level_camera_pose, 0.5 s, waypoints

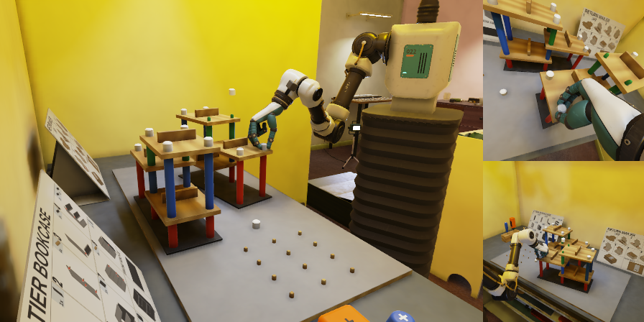R 74 256 1006, 5 97 -25, -100 6 3, 12, tips 16 33 125, 24 59 125, 6 60 124, -10 43 56, -22 42 51. Base. Camera 450, 0 30 96, 100 -1 0
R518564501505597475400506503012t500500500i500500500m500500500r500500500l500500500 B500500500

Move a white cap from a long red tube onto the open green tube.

R519563502509591460401510501000t502536482i497485493m500485494
